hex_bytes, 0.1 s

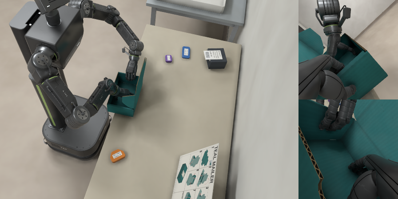R -64 1560 1000, 2 100 0, 97 -2 22, 81, tips 14 -7 103, 18 88 105, 3 90 105, -11 90 102, -24 88 86. L -41 1526 1131, -5 98 -20, 22 20 95, 7, tips 14 -33 102, 18 -52 105, 4 -53 103, -10 -54 101, -22 -55 91. Base. Camera 2373, 5 84 54, 100 -6 0

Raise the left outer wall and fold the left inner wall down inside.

8008008008008008000138008008008008008008008008008008008008008008007F480180A7527EE809FE7800800800800800800800800800800800800800800800800800800
